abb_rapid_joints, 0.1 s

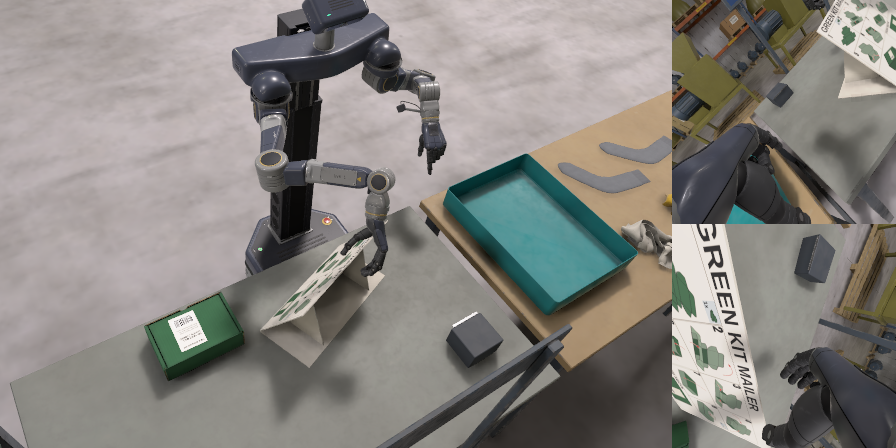R joints 23 96 -80 63 55 -93 -21, 639 -241 299, 4 -79 -61, 72 45 -53, 62, tips 15 8 125, 21 85 125, 4 85 125, -12 86 122, -28 88 109. L joints 96 61 -76 138 68 -76 13, 363 242 222, 13 -4 -99, -93 34 -14, 61, tips 15 5 125, 15 -99 125, 6 -44 75, -10 -40 66, -22 -39 59. Torso joints 588. Base. Camera 1292 -846 1528, -50 39 -77, 53 85 9
T_ROB_R: MoveAbsJ [22.8,96.0,-80.2,63.4,55.4,-92.8,-21.3], vmax, fine, tool0;
T_ROB_R: g_MoveTo 62.3;
T_ROB_R: Set_thumb [14.9,8.1,124.6];
T_ROB_R: Set_index [20.9,85.5,125.2];
T_ROB_R: Set_middle [4.2,85.2,125.4];
T_ROB_R: Set_ring [-12.4,85.7,122.0];
T_ROB_R: Set_little [-27.6,88.0,109.3];
T_ROB_L: MoveAbsJ [96.4,61.2,-76.3,137.9,67.8,-76.0,13.1], vmax, fine, tool0;
T_ROB_L: g_MoveTo 61.0;
T_ROB_L: Set_thumb [15.3,4.8,124.6];
T_ROB_L: Set_index [14.7,-98.6,125.4];
T_ROB_L: Set_middle [5.9,-43.7,74.6];
T_ROB_L: Set_ring [-9.6,-40.4,65.6];
T_ROB_L: Set_little [-21.7,-39.0,59.5];
Set_torso [588.0];
Set_base [0.0,0.0,0.0];

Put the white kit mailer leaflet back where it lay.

T_ROB_R: MoveAbsJ [20.4,100.0,-77.6,58.8,56.7,-95.4,-25.1], vmax, fine, tool0;
T_ROB_R: Set_thumb [15.1,7.7,124.0];
T_ROB_R: Set_index [20.9,85.5,125.0];
T_ROB_R: Set_middle [4.0,85.5,124.7];
T_ROB_R: Set_ring [-12.4,85.9,122.0];
T_ROB_R: Set_little [-27.3,87.9,108.8];
T_ROB_L: MoveAbsJ [96.4,61.3,-76.2,137.9,67.9,-76.0,13.2], vmax, fine, tool0;
T_ROB_L: g_MoveTo 60.5;
T_ROB_L: Set_thumb [15.1,4.8,124.6];
T_ROB_L: Set_middle [5.9,-43.7,74.7];
T_ROB_L: Set_ring [-9.6,-40.4,65.7];
T_ROB_L: Set_little [-21.6,-39.0,59.6];
Set_base [0.1,-0.2,0.0];
